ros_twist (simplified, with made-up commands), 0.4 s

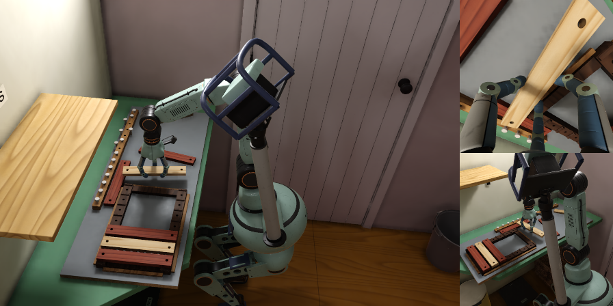R 357 -7 74, 0 -1 -100, -4 100 -1, 53, tips 0 -27 147, 31 23 149, -30 23 149. Base. Camera 182 1256 1262, -7 -76 -65, -100 3 6

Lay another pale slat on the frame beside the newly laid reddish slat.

twist: {linear: {x: 0.012, y: 0.239, z: 0.010}, angular: {x: 0.00, y: 0.00, z: -0.17}}
gripper: {position: 0.038}
thumb: {thumb_x: 0.000, thumb_y: 0.000, thumb_z: 0.000}
index: {index_x: 0.000, index_y: 0.000, index_z: 0.000}
middle: {middle_x: 0.000, middle_y: 0.000, middle_z: 0.000}
cmd_vel: {linear: {x: 0.000, y: 0.000}, angular: {z: 0.000}}
